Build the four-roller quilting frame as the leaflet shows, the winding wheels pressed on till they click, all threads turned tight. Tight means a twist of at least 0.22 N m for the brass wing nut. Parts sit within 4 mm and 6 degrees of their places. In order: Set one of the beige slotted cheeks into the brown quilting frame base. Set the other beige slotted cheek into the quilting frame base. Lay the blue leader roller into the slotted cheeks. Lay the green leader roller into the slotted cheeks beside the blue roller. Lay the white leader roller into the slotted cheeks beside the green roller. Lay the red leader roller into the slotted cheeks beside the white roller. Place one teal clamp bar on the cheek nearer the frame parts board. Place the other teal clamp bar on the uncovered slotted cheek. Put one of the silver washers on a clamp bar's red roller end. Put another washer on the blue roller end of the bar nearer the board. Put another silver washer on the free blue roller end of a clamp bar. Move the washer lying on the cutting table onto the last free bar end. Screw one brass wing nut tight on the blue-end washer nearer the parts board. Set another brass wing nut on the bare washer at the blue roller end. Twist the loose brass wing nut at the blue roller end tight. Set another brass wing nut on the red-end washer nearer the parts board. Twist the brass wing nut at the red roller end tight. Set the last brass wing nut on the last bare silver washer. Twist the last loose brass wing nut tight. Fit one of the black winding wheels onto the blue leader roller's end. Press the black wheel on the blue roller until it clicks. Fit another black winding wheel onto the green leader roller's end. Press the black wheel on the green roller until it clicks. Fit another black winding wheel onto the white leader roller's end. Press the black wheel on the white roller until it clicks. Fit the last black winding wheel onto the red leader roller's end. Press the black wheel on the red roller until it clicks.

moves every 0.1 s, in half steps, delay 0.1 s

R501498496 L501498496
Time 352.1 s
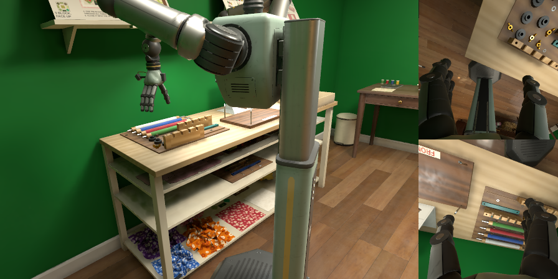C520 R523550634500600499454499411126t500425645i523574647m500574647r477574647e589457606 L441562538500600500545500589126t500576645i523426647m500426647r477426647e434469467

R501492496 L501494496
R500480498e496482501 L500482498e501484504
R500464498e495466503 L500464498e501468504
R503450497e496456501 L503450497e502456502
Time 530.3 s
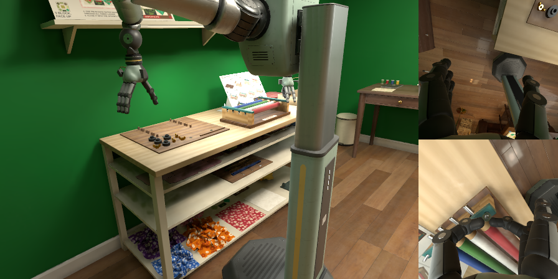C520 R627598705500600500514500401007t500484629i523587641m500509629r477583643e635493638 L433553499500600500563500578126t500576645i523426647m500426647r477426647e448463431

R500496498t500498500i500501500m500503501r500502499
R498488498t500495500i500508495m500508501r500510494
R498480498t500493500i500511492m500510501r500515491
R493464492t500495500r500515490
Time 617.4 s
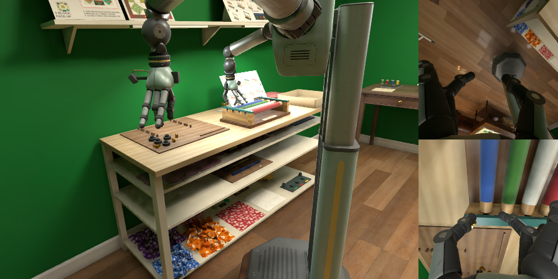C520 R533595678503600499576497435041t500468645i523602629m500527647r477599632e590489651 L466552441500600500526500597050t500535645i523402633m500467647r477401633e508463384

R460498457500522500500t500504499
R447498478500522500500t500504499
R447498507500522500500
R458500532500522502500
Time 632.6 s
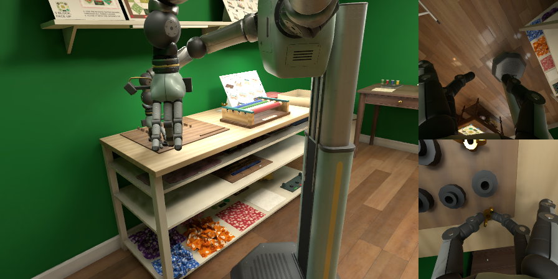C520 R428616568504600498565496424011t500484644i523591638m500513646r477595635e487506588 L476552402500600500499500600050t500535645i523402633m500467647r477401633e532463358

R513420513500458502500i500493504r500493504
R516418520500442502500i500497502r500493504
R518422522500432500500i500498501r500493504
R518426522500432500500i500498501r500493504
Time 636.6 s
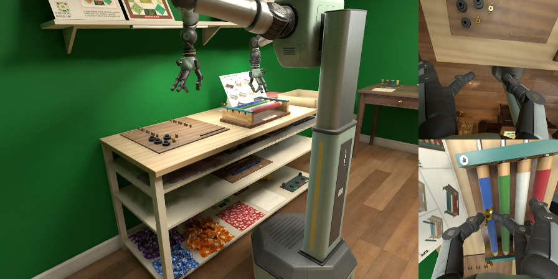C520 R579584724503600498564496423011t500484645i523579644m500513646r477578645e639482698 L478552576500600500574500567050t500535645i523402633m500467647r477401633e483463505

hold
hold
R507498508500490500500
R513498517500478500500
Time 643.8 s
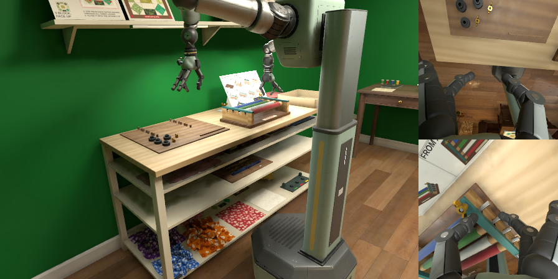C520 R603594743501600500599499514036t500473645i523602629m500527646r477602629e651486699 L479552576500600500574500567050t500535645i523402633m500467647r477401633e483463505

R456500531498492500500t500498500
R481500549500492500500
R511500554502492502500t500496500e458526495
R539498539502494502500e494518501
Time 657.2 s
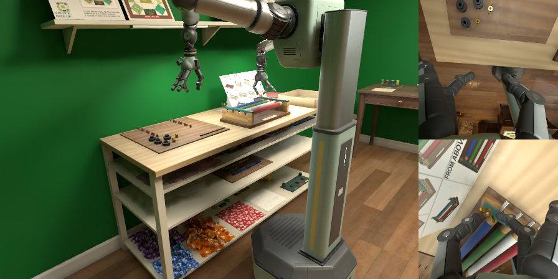C520 R592592746500600499599500487028t500476645i523602629m500522647r477603629e640492698 L478552576500600500574500567050t500535645i523402633m500467647r477401633e483463505

R463456461500508500500
R448470446498512498500e472476498
R438482437498512498500e462480496
R436490437500512498500e460488497
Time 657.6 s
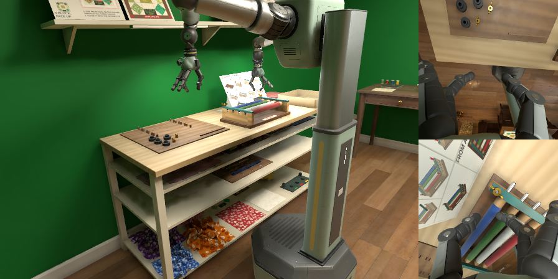C520 R583584738501600499598499481027t500477645i523602629m500522647r477603629e640487698 L478552576500600500574500567050t500535645i523402633m500467647r477401633e483463505

R451494450500510500500e466488495
R472496469498506500500 Le499498506
R489498483
R501500494
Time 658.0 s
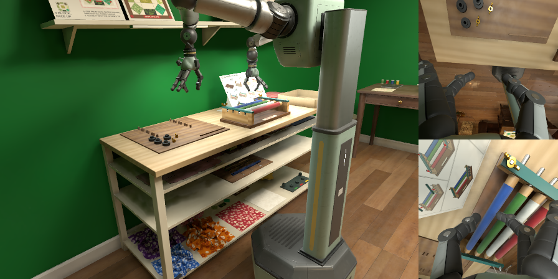C520 R573583728502600499597498475027t500477645i523602629m500522647r477603629e634484697 L478552576500600500574500567050t500535645i523402633m500467647r477401633e483462505

hold
hold
hold
hold
B500503503
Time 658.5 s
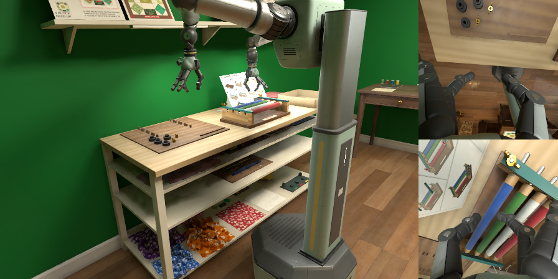C520 R573583728502600499597498475027t500477645i523602629m500522647r477603629e634485697 L478552576500600500574500567050t500535645i523402633m500467647r477401633e483463505

B499511512
B499523525
B498534537
B496544548
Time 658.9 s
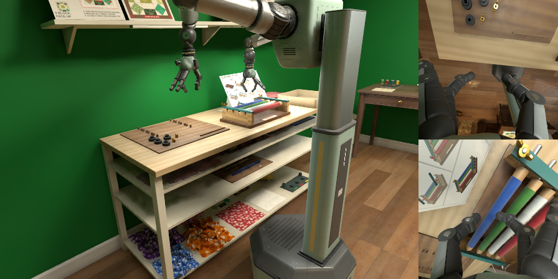C520 R565584725501600498598498478027t500477645i523602629m500522647r477603629e626485694 L476551569499600499572501570050t500535645i523402633m500467647r477401633e482463497

B495551557
B494557564
B494561567
B493564570
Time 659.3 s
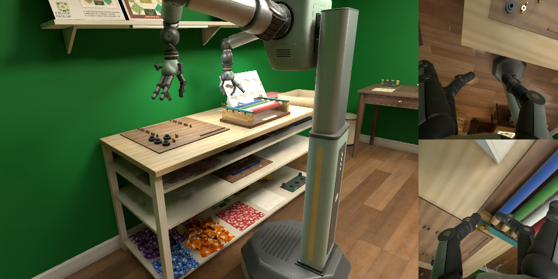C520 R523583696502600499600498495027t500477645i523602629m500522647r477603629e590485678 L460552528500600500559500581050t500535645i523402633m500467647r477401633e480463459

B494561569
B494559567
B494555562
B495548554
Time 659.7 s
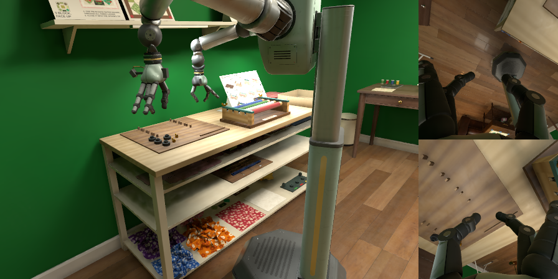C520 R480583652502600500599498516027t500477645i523602629m500522647r477603629e548485649 L453552475500600500541500591050t500535645i523402633m500467647r477401633e486463412

B497539544
B498532535
B498520522
B499508510
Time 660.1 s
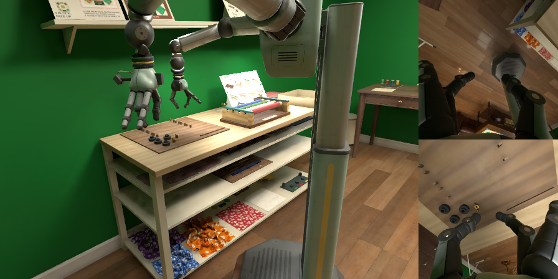C520 R456583619502600500596498529027t500477645i523602629m500522647r477603629e525485624 L455552439500600501528499596050t500535645i523402633m500467647r477401633e496463382

hold
hold
hold
hold
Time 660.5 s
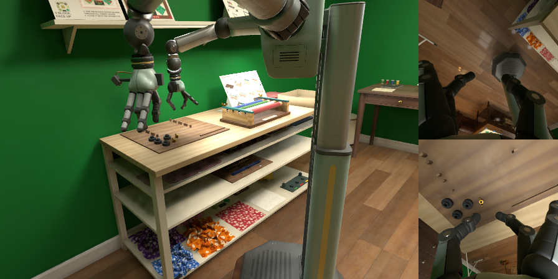C520 R454583615502600500595498531027t500477645i523602629m500522647r477603629e522485621 L456552436500600500526500596050t500535645i523402633m500467647r477401633e497463378

hold
hold
hold
hold
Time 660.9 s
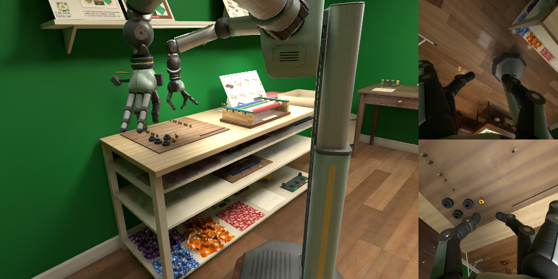C520 R454583614502600500595498531027t500477645i523602629m500522647r477603629e522485621 L455552435500600500526500597050t500535645i523402633m500467647r477401633e498463378

R500510492500502500500
R497524477
R491542457500506500500
R488558442500508500500
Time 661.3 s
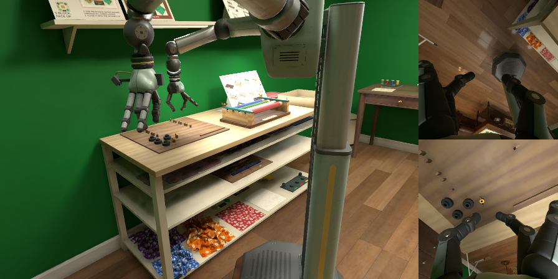C520 R453586613502600500595498530027t500477645i523602629m500522647r477603629e521486620 L456552435500600500526500596050t500535645i523402633m500467647r477401633e497463378

R486566433500508498500
R484570431500510498500
R487568436502510500500
R490562444502508500500
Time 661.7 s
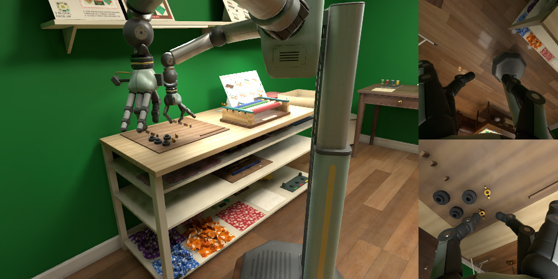C520 R450600599504600500597496523027t500477645i523602629m500522647r477603629e513496611 L455552435500600500526500596050t500535645i523402633m500467647r477401633e497463378

R493548459
R495534474500502500500
R500518490500502502500
R502510498
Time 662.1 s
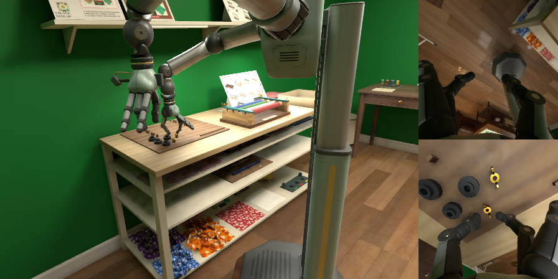C520 R447611589504600501598496520027t500477645i523602629m500522647r477603629e509503603 L455552435500600500526500596050t500535645i523402633m500467647r477401633e497463378

hold
R504500501
hold
hold
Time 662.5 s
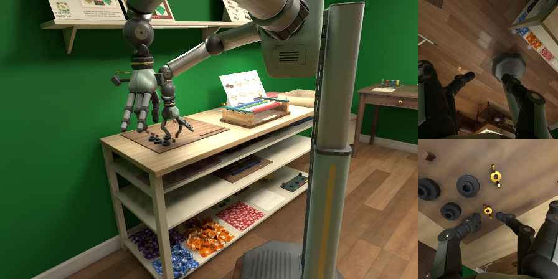C520 R447613589503600501598497519027t500477645i523602629m500522647r477603629e509504602 L455552435500600500526500596050t500535645i523402633m500467647r477401633e497463378

hold
R504502499500504500500
R505506495500508498500
R506506493500510498500
R503506495500508500500
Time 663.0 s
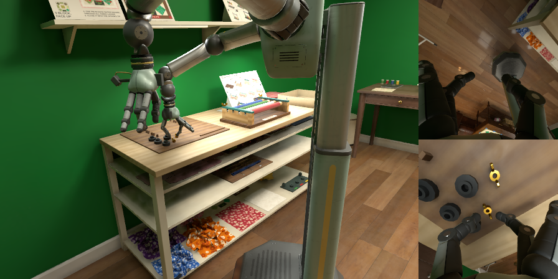C520 R448613588504600501599496516027t500477645i523602629m500522647r477603629e509505602 L455552435500600500526500596050t500535645i523402633m500467647r477401633e497463378

R505508497500506500500
R504508499
R504508501
R504510501
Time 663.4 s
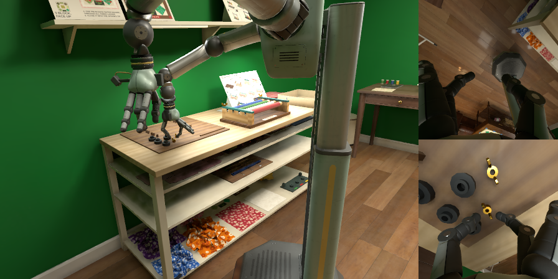C520 R448615587504600501599496512027t500477645i523602629m500522647r477603629e508506601 L455552435500600500526500596050t500535645i523402633m500467647r477401633e497463378

R504510501
R502508500
R502508500
R504508501
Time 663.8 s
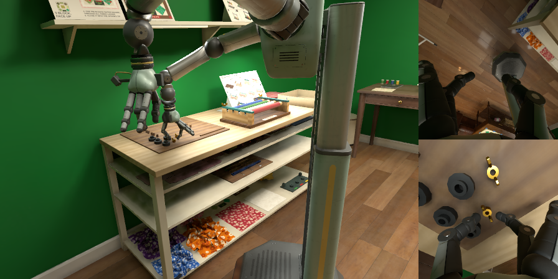C520 R448618587504600500599496512027t500477645i523602629m500522647r477603629e508508599 L455552435500600500526500596050t500535645i523402633m500467647r477401633e497463378

R504510501
R504510501
R504510501
R504498501
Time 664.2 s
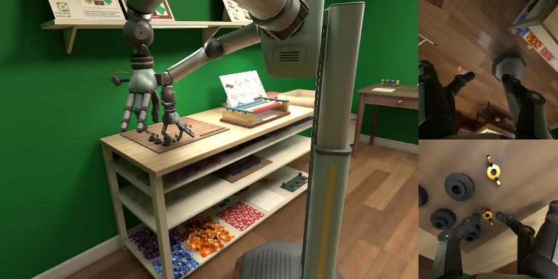C520 R448620587504600500599496512027t500477645i523602629m500522647r477603629e508509598 L455552435500600500526500596050t500535645i523402633m500467647r477401633e497463378

hold
R502498500
hold
hold
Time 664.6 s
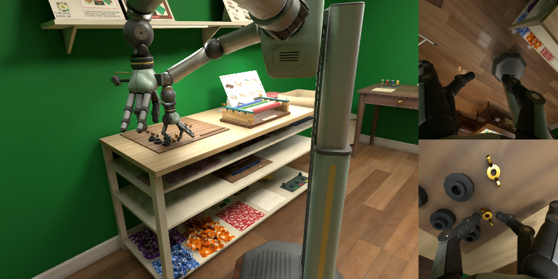C520 R448620587504600501599496512027t500477645i523602629m500522647r477603629e508509598 L455552435500600500526500596050t500535645i523402633m500467647r477401633e497463378

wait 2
Rt500504500m500496500
Rt500505500m500495500
Rt500505500m500495500
Rt500505500m500495500
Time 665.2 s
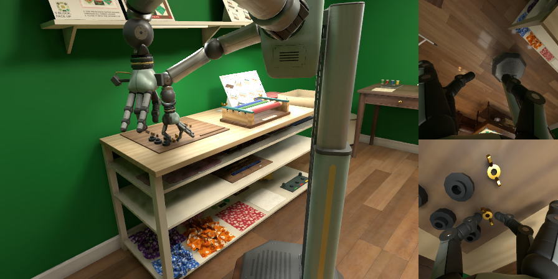C520 R448620587504600501599496512021t500480645i523602629m500518647r477603629e508509598 L455552435500600500526500596050t500535645i523402633m500467647r477401633e497463378

Rt500505500m500495500
Rt500502499m500497499
Rt500505498i500497502m500492497r500498502
R504496501t500509496i500494505m500486494r500495504
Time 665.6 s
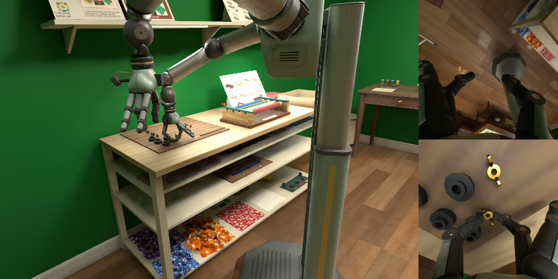C520 R448620587504600501599496512014t500483645i523602629m500515647r477603629e508509598 L455552435500600500526500596050t500535645i523402633m500467647r477401633e497463378

R504492501t500510496i500494505m500484493r500492506
R504484501t500510496i500494505r500493506
R509466504500504500500i500494505r500494505
R518450510498514500500i500493505m500486494r500493505
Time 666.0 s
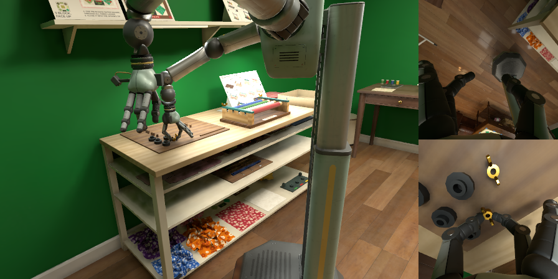C520 R448618587504600501599496512012t500484644i523595635m500513646r477596635e508508599 L455552435500600500526500596050t500535645i523402633m500467647r477401633e497463378

R540444521498530500500i500493504
R566446535500548500500i500493504
R588452546500564500500i500493504r500495503
R598462550498572498500i500493504r500494503
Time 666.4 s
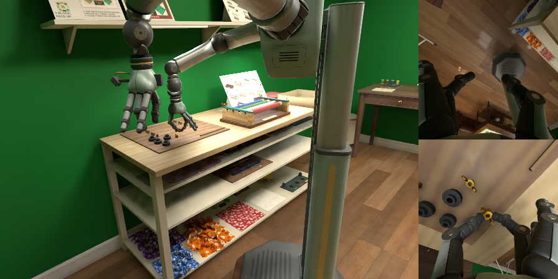C520 R458606593503600499599497484012t500484644i523587640m500513646r477589640e517503613 L455552435500600500526500596050t500535645i523402633m500467647r477401633e497463378

R601468553498576498500i500493504
R601468551500576498500i500494503r500496502
R605466552500578498500r500495502
R603466551498578498500e607476554
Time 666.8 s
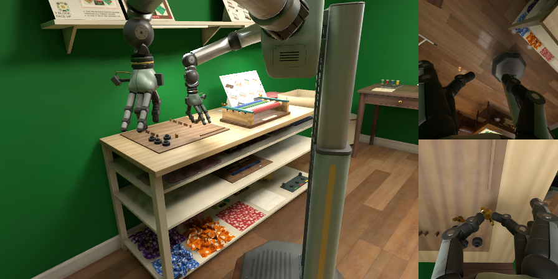C520 R480599604503600498575496434012t500484644i523580644m500513646r477583643e538501631 L456552435500600500526500596050t500535645i523402633m500467647r477401633e497463378

R603466553498578498500
R603466551500576498500i500499500r500497501
R603468551500576498500
R603466551498578500500
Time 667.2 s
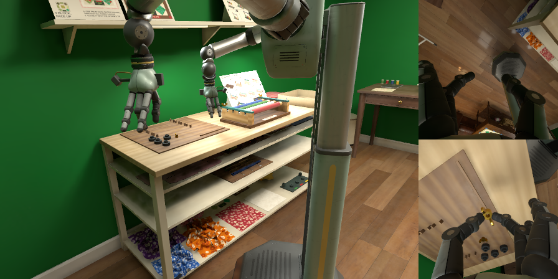C520 R502592615501600497526496404012t500484644i523578645m500513646r477578645e563496642 L456552435500600500526500596050t500535645i523402633m500467647r477401633e497463378

R603466551498578500500
R604468549500576498500
R604474549500576498500
R599480550500576498500
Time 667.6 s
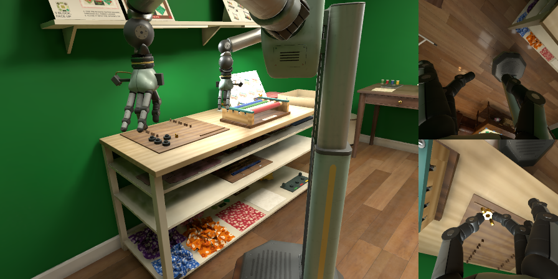C520 R524586626499600496468496405012t500484644i523578645m500513646r477577645e590490644 L456552435500600500526500596050t500535645i523402633m500467647r477401633e497463378

R599484550500576498500
R604488549498576498500
R598490546498572500500e594478463
R589490542500566500500e580484462
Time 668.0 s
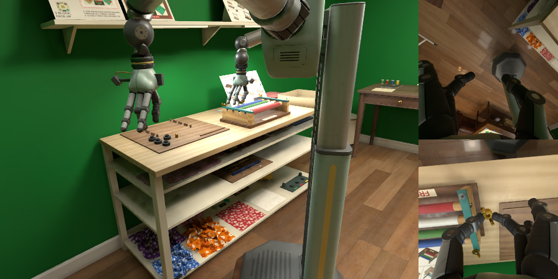C520 R546583637498600497422496438012t500484644i523578645m500513646r477577645e613483638 L456552435500600500526500596050t500535645i523402633m500467647r477401633e497463378

R568492533500552500500e556492469
R546496522500534498500e535494481
R523502509500516498500t500508497m500488495e514496493
R506506501t500505499m500493498
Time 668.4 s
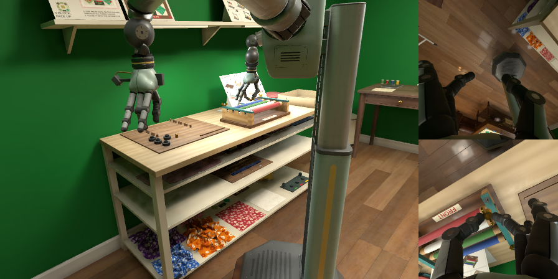C520 R558582644497600498405496468012t500484644i523578645m500513646r477577645e626481632 L456552435500600500526500596050t500535645i523402633m500467647r477401633e497463378

Rt500504499i500502499m500495498r500503499
Ri500504498r500504498
Ri500505498m500494498r500505498
Rr500504498
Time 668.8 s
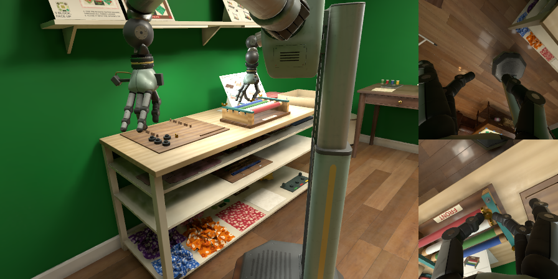C520 R558583644498600498405497468013t500484645i523580644m500514646r477580644e626480632 L455552435500600500526500596050t500535645i523402633m500467647r477401633e497463378

R502500498
hold
R500502498
R501506496
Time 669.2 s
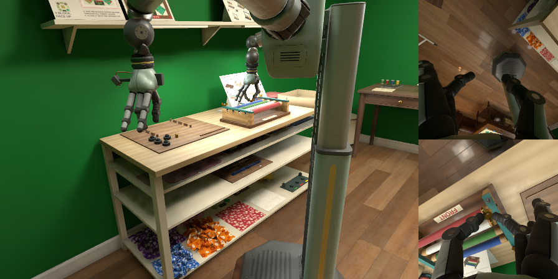C520 R559583644498600498405497468013t500484645i523583643m500514646r477583642e626480632 L456552435500600500526500596050t500535645i523402633m500467647r477401633e497463378

R502516492498500500500i500501499r500501500
R500524490496500499500
R500528490496500499500
R502526492496500499500
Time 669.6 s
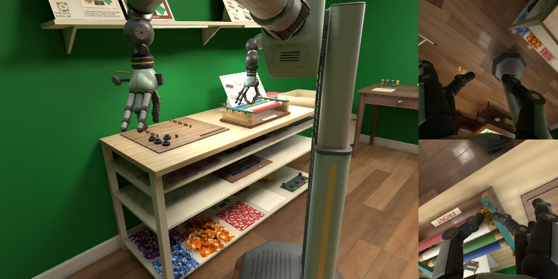C520 R558588643498600496405497468013t500484645i523584642m500514646r477584642e625481633 L456552435500600500526500596050t500535645i523402633m500467647r477401633e497463378

R501520496
R502512498
R502506498
hold
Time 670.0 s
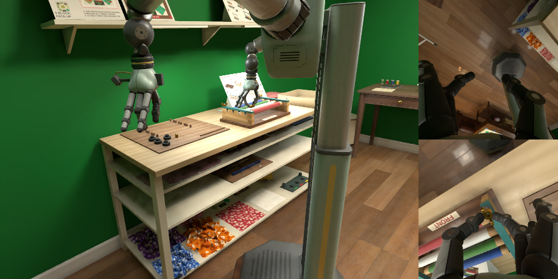C520 R559592642499600494405497468013t500484645i523584642m500514646r477584642e622481634 L456552435500600500526500596050t500535645i523402633m500467647r477401633e497463378

R500498498
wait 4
R501498496
hold
hold
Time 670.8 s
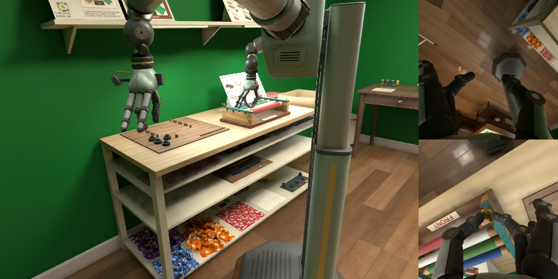C520 R558592642499600494405497468013t500484645i523584642m500514646r477584642e622481634 L456552435500600500526500596050t500535645i523402633m500467647r477401633e497463378

hold
R502500498
R504504501
R504508501
R502508498
